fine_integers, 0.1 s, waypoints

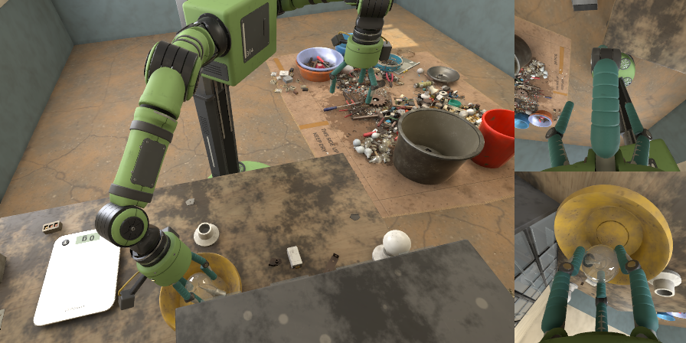R 404 -662 70, 39 11 -91, -88 -25 -41, 52. L 475 -50 209, 0 0 -100, 0 -100 0, 102. Camera 643 -770 669, -39 55 -74, 84 54 -4
40380,-66165,6952,-22196,16822,-3549,5238,47460,-5040,20900,31408,36,11,10200

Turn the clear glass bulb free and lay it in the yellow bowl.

40300,-66224,3890,-22200,16821,-3571,4347,47466,-5046,20886,31414,38,6,10199
